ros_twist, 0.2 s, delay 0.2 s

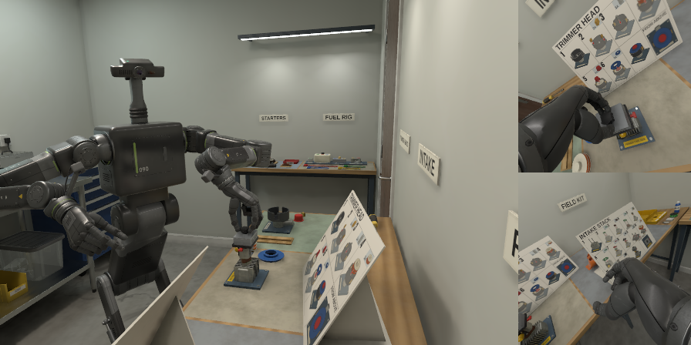R 464 -314 1100, 41 71 -57, 86 -50 -1, 28, tips 15 17 124, 15 77 125, 6 44 74, -10 40 66, -21 39 59. L 516 37 1047, 0 -4 -100, -79 -61 2, 24, tips 15 -26 124, 24 -65 126, 6 -66 125, -10 -40 66, -21 -39 59. Base. Camera 1265 -633 1420, -70 69 -20, 70 71 -3

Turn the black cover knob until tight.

right_twist: {linear: {x: -0.001, y: -0.002, z: 0.000}, angular: {x: 0.00, y: 0.00, z: 0.00}}
right_gripper: {position: 0.028}
right_thumb: {thumb_x: 0.000, thumb_y: 0.000, thumb_z: 0.000}
right_index: {index_x: 0.000, index_y: 0.000, index_z: 0.000}
right_middle: {middle_x: 0.000, middle_y: 0.000, middle_z: 0.000}
right_ring: {ring_x: 0.000, ring_y: 0.000, ring_z: 0.000}
right_little: {little_x: 0.000, little_y: 0.000, little_z: 0.000}
left_twist: {linear: {x: -0.002, y: -0.002, z: 0.003}, angular: {x: -0.01, y: -0.06, z: -2.03}}
left_gripper: {position: 0.007}
left_thumb: {thumb_x: -0.002, thumb_y: -0.016, thumb_z: -0.001}
left_index: {index_x: -0.001, index_y: 0.006, index_z: -0.002}
left_middle: {middle_x: 0.000, middle_y: 0.010, middle_z: -0.002}
left_ring: {ring_x: 0.000, ring_y: 0.000, ring_z: -0.012}
left_little: {little_x: -0.002, little_y: 0.000, little_z: -0.007}
cmd_vel: {linear: {x: 0.000, y: 0.000}, angular: {z: 0.00}}
